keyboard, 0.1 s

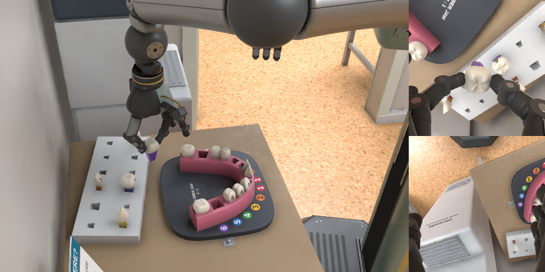R 154 519 1006, 0 100 0, -12 0 -99, 126, tips 0 -75 145, 23 74 147, 0 74 147, -23 74 147. L -102 644 773, -2 100 0, -72 -1 -69, 25, tips 0 23 144, 23 -79 144, 0 -19 146, -23 -79 145. Camera 790, 1 63 78, 100 -2 0

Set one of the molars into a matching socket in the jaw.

L> d22 f1 w14 q8 x15
